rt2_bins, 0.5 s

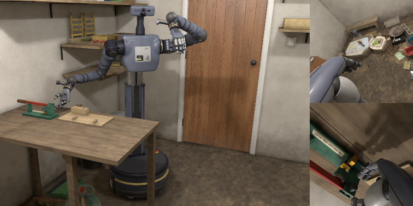R 173 -651 892, 80 -60 -7, -6 4 -100, 45, tips 15 17 124, 23 76 125, 6 77 125, -10 41 66, -22 40 59. L 560 69 1280, 0 0 -100, -100 0 0, 96, tips 15 12 123, 21 -106 124, 4 -106 125, -13 -107 122, -28 -104 102. Base. Camera 2286 -677 1522, -90 32 -30, 33 94 2

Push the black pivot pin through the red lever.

0 147 172 143 128 128 128 136 128 128 128 128 128 128 128 128 128 128 128 128 128 128 128 128 128 128 128 128 128 0 128 128 128 128 128 128 128 128 128 128 128 128 128 128 128 128 128 128
